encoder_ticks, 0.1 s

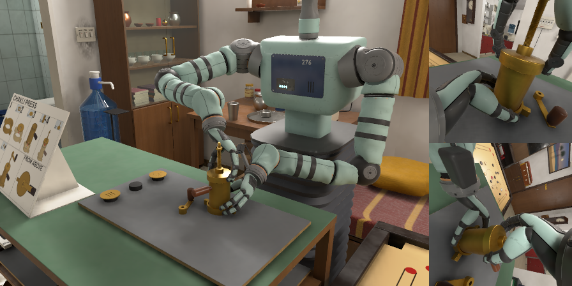R joints 70 43 -69 105 75 -56 2, 487 -3 115, 39 -4 -92, 7 100 -1, 59, tips 13 5 105, 20 77 106, 5 77 105. L joints 18 8 -46 101 -20 -77 153, 485 3 29, 66 -55 -51, -64 -77 -1, 60, tips 13 -1 106, 21 -71 106, 6 -76 106. Torso joints 285. Base. Camera 1153 536 494, -73 -61 -32, -64 77 -1
2849,2533,1263,3244,2901,1407,2074,59,13,5,105,20,77,106,5,77,105,2248,2136,1523,3194,1825,1172,3791,60,13,-1,106,21,-71,106,6,-76,106,285,0,0,2048

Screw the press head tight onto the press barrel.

2833,2459,1274,3283,2719,1143,2566,44,16,40,98,18,57,105,5,58,102,2246,2136,1525,3192,1832,1174,3792,45,19,-34,103,16,-57,105,7,-57,103,286,0,0,2048
